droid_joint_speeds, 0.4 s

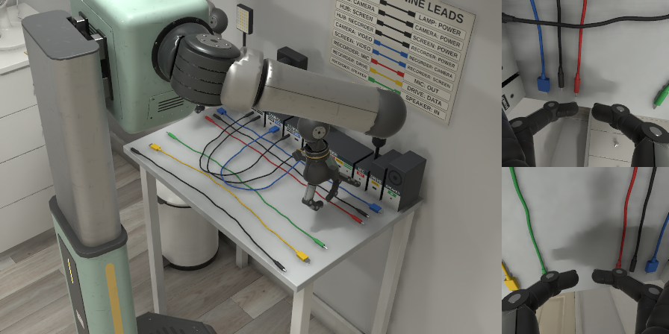R joints 73 31 -108 103 -74 -31 155, 446 -181 59, 13 -17 -98, 98 17 10, 14, tips 0 -17 129, 23 102 129, 0 15 130, -23 103 129. L joints 67 60 -103 108 -69 -32 149, 409 370 62, 6 21 -97, -98 -18 -10, 14, tips 0 17 129, 23 -103 129, 0 -15 131, -23 -102 130. Torso joints 865. Base. Camera -426 -1141 1156, 44 66 -61, 84 -54 2

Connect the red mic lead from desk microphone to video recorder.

[0.00, 0.01, 0.00, 0.00, 0.01, 0.00, -0.02, 0.89, 0.000, 0.000, 0.000, 0.000, 0.000, 0.000, 0.000, 0.000, 0.000, 0.000, 0.000, 0.000, 0.00, -0.01, 0.00, 0.00, -0.01, 0.00, 0.01, 0.89, 0.000, 0.000, 0.000, 0.000, 0.000, 0.000, 0.000, 0.000, 0.000, 0.000, 0.000, 0.000, 0.000, 0.001, -0.002, -0.035]
